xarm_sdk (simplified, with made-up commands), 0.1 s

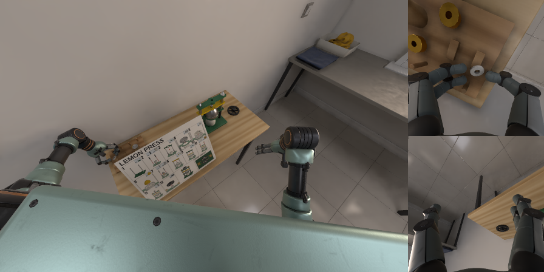R 436 -283 194, 27 -11 -96, 1 99 -12, 126, tips 0 -75 146, 12 74 147, -12 74 147. L 377 577 25, 5 -24 -97, -88 45 -16, 30, tips 0 24 129, 12 -23 131, -12 -23 131. Base. Camera 121 10 773, 53 6 -85, 12 -99 0
right.set_servo_cartesian([436.4, -283.2, 193.7, -173.1, 15.8, -178.8])
right.set_gripper_position(850)
right.move_thumb(0.0, -74.9, 145.6)
right.move_index(11.5, 73.7, 146.7)
right.move_middle(-11.5, 73.7, 146.7)
left.set_servo_cartesian([377.0, 577.1, 25.2, -170.9, -11.1, -118.6])
left.set_gripper_position(203)
left.move_thumb(0.0, 24.2, 129.2)
left.move_index(11.5, -22.9, 130.8)
left.move_middle(-11.5, -23.0, 130.8)
base.move(0.0, 0.0, 0.0)

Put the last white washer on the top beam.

right.set_servo_cartesian([436.5, -283.2, 193.7, -173.1, 15.8, -178.8])
right.move_index(11.5, 73.6, 146.8)
right.move_middle(-11.5, 73.6, 146.8)
left.set_servo_cartesian([377.4, 574.9, 15.7, -171.0, -11.0, -118.6])
left.set_gripper_position(204)
left.move_index(11.5, -22.6, 130.7)
left.move_middle(-11.5, -23.1, 130.8)
base.move(0.0, 0.1, 0.0)
